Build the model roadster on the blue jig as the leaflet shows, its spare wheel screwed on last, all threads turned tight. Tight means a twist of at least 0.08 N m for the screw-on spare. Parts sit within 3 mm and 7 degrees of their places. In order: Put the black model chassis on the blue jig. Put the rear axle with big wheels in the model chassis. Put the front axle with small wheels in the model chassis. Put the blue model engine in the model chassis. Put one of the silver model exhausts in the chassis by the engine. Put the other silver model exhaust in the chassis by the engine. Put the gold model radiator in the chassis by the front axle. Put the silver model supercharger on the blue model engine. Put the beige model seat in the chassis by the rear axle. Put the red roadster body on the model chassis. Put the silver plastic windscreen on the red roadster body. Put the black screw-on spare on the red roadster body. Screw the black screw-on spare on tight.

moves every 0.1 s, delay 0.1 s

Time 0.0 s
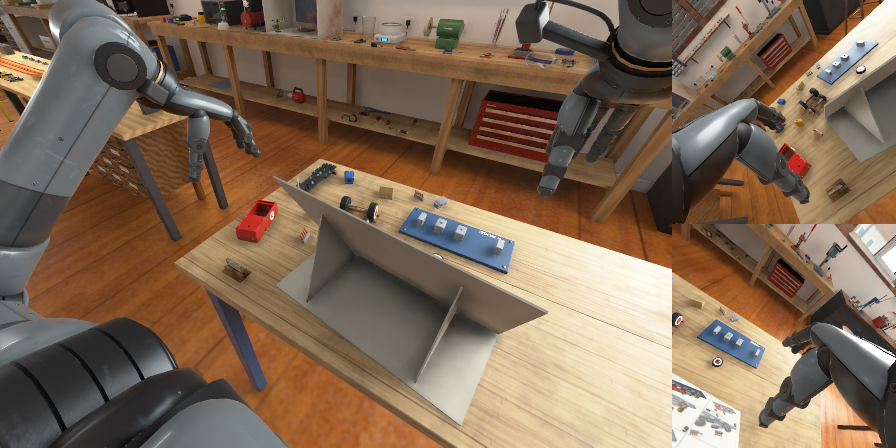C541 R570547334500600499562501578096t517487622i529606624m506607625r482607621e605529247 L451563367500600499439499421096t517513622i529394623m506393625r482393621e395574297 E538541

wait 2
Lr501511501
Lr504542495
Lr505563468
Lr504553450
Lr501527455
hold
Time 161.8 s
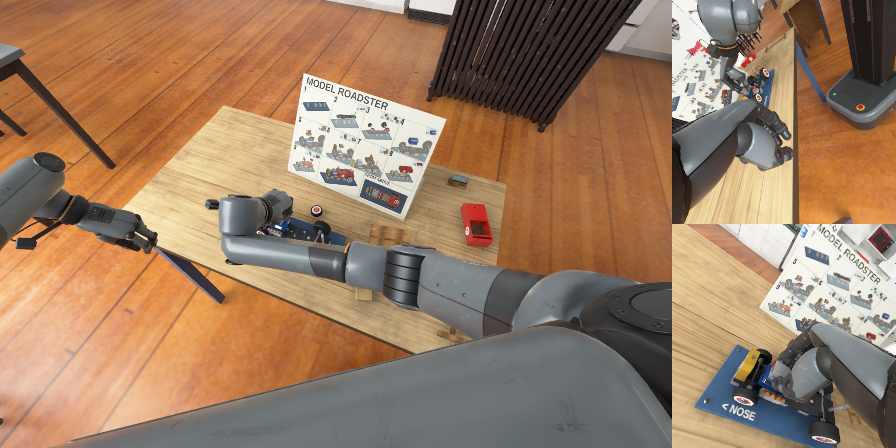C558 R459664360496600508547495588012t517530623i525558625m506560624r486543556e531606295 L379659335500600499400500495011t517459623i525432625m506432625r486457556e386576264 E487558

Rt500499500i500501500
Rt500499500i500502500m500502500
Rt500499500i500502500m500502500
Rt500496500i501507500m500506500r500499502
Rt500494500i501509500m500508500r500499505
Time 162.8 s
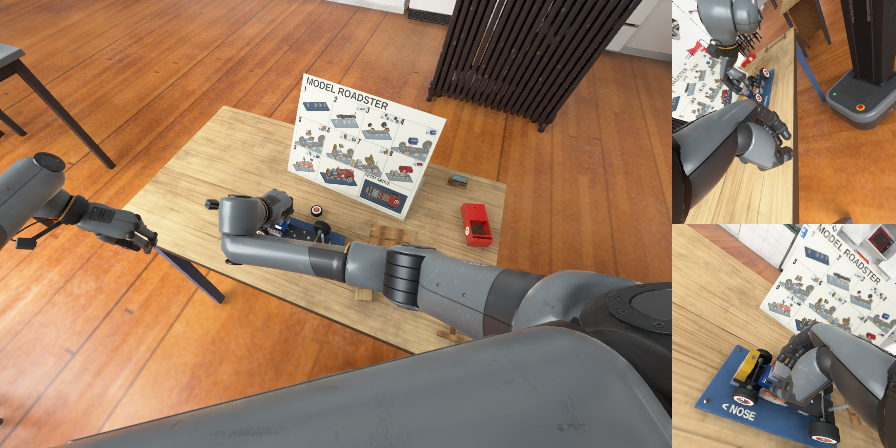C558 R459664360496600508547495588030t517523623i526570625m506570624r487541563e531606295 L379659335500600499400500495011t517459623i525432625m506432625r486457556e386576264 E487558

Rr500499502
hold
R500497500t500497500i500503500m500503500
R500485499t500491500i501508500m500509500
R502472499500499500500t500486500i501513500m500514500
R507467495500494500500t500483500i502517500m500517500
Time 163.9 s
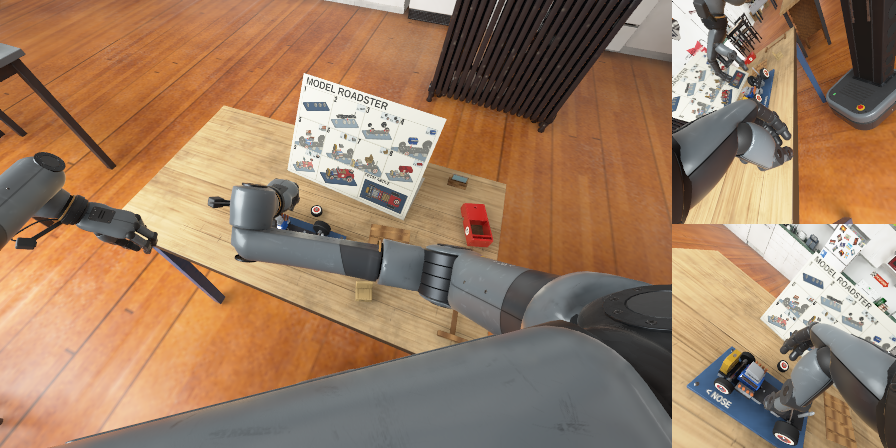C558 R466649354495600506526495597069t517504624i527589624m506589624r487540567e548609297 L379659335500600499400500495011t517459623i525432625m506432625r486457556e386576264 E487558

R518505485499482500500e538500495
R518505485499482500500e538498495
R519506485500482499500e537496495
R519505486500482499500
R518505486499482499500
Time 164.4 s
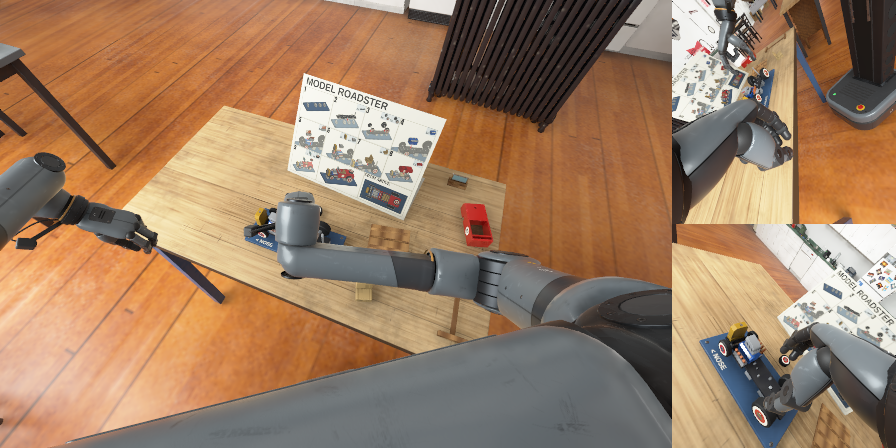C558 R476652346494600504491496599070t517503624i527590624m506590624r487540567e569609294 L379659335500600499400500495011t517459623i525432625m506432625r486457556e386576264 E487558

R518506485499482499500
R518505485500482500500
R518505485500482500500
R519505486500482499500
R519506486499482499500e529479500
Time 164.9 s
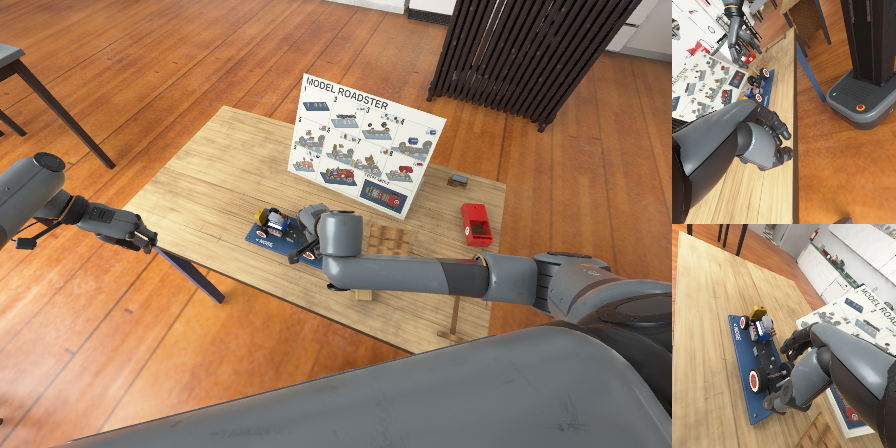C558 R485654338494600502460496592070t517503624i527590624m506590624r487540567e588603290 L379659335500600499400500495011t517459623i525432625m506432625r486457556e386576264 E487558

R518505485499482499500e527477501
R518505485500482499500
R518505485500481499500
R518506485500481499500
R518505486500482499500
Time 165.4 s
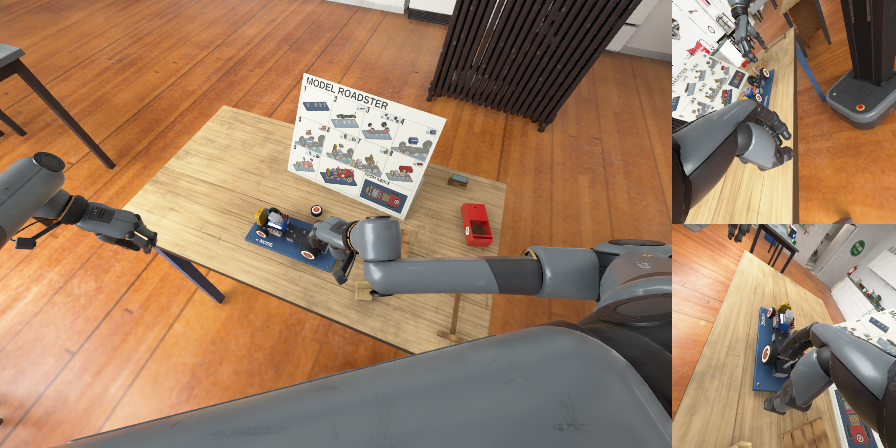C558 R497657329496600500428497570070t517503624i527590624m506590624r487540567e602591290 L379659335500600499400500495011t517459623i525432625m506432625r486457556e386576264 E487558

R518505485500482499500
R518505485500482500500
R518506485500482499500
R518506485500482499500
R518505485500482499500
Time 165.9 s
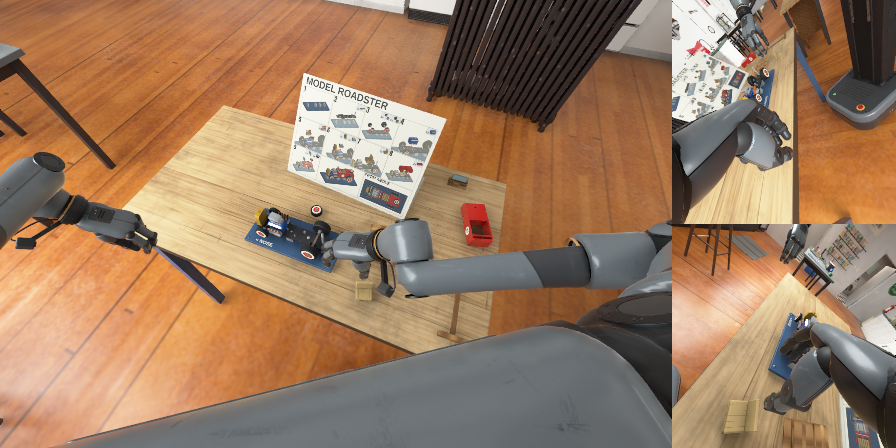C558 R507660321497600500409498541070t517503624i527590624m506590624r487540567e610578290 L379659335500600499400500495011t517459623i525432625m506432625r486457556e386576264 E487558

R518505485500482499500
R518507486500483499500
R514514489500486499500
R509519493500491499500
R504513496499496500500
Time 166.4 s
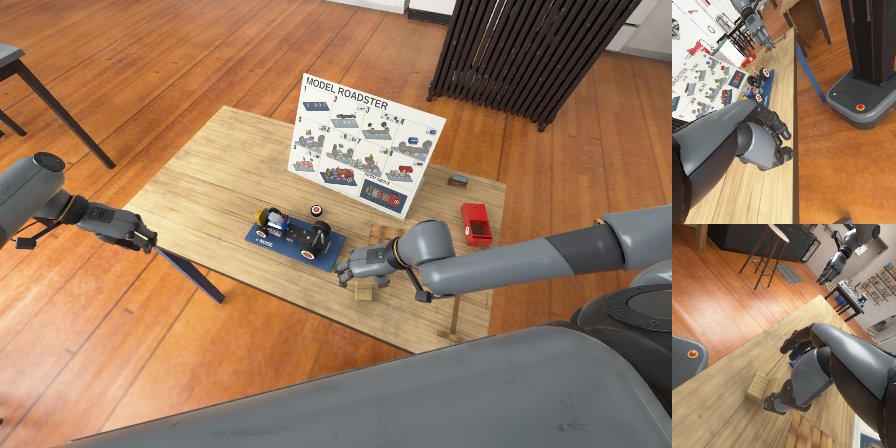C558 R516665313499600500401499510070t517503624i527590624m506590624r487540567e612566294 L379659335500600499400500495011t517459623i525432625m506432625r486457556e386576264 E487558

hold
R500500500500499500500
R500500500
hold
hold
